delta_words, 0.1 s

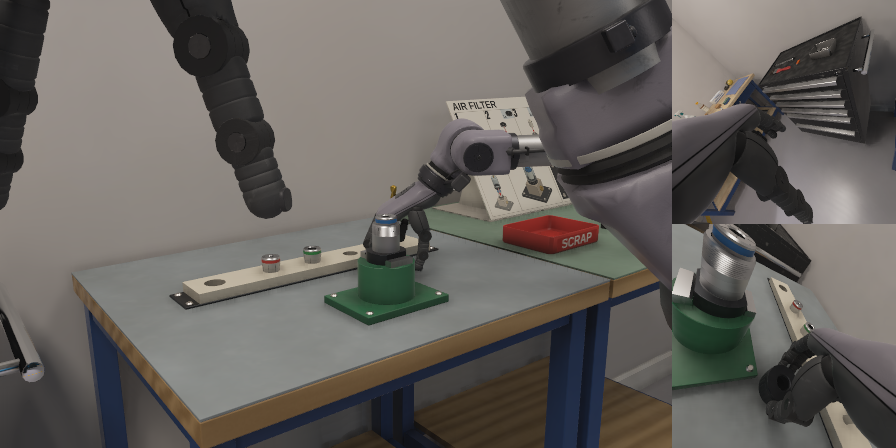R 98 307 983, 0 100 0, -99 0 11, 45, tips 15 16 124, 23 77 125, 5 76 125, -11 40 65, -27 38 59. L -86 39 229, 0 100 0, 99 0 -11, 96, tips 15 12 123, 26 -105 124, 5 -106 125, -16 -106 122, -40 -102 103. Base. Camera 330, -1 23 97, 100 2 0

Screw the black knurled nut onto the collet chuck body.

R right 0 close 16t501518497i499490499m500492498r500500497l500500497 L right 0 B500500500
